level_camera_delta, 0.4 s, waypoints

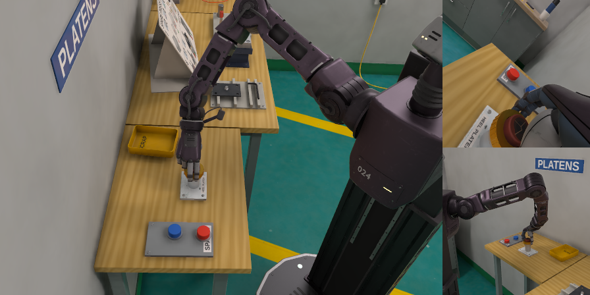R -25 836 762, -1 100 0, -3 0 -100, 48, tips 10 8 104, 21 68 105, 5 69 105, -8 35 48, -18 35 43. Base. Camera 1758, 4 70 71, 100 -6 0

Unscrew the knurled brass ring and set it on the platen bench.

R500499501500394500484t505541488i498479496m500480494r499502498l500499500 B500500500
